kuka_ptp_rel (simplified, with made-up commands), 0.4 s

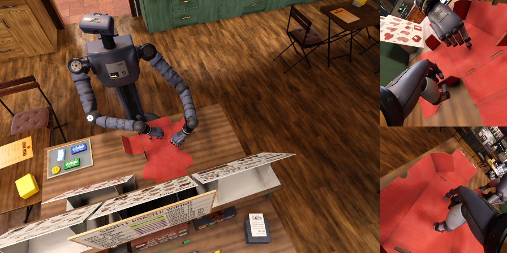R joints 50 3 -69 72 66 -64 -37, 473 132 20, 2 -6 -100, -7 100 -6, 50, tips 15 2 124, 15 92 125, 6 43 74, -10 41 66, -21 39 59. L joints 43 32 -30 63 79 -85 -81, 585 260 47, 5 1 -100, -4 100 0, 6, tips 17 -32 106, 18 -62 108, 6 -44 74, -10 -40 66, -21 -39 60. Torso joints 728. Base. Camera 1353 106 1382, -54 17 -82, 31 95 -1

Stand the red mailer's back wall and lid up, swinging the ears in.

R: GRIP(35.3)
L: GRIP(0.0)
L: SET_thumb({thumb_x 0.1, thumb_y -2.6, thumb_z 0.1})
L: SET_index({index_x 0.4, index_y 6.1, index_z 0.2})
